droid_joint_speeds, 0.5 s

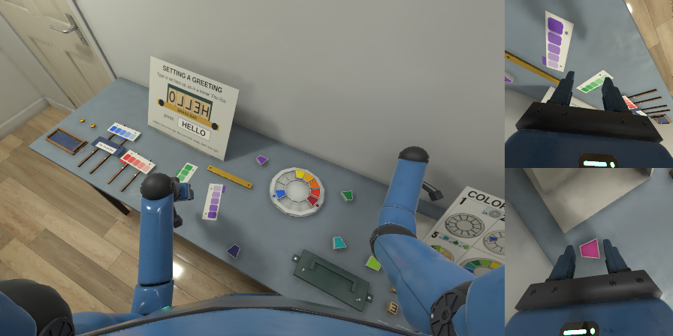R joints 31 27 61 -21 -96 -72, 456 -536 43, -29 -25 -92, -65 76 0, 53. L joints 3 -6 118 0 -90 4, 467 236 109, 36 2 -93, -11 99 -2, 53. Torso joints 735. Base. Head 0 57. Camera 100 0 848, 54 0 -84, 0 -100 0

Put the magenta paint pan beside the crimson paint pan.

[0.00, 0.03, -0.16, 0.00, 0.12, 0.05, 0.73, 0.00, 0.00, 0.00, 0.00, 0.00, 0.00, 0.44, 0.000, 0.000, 0.000, 0.000, 0.00, 0.00]
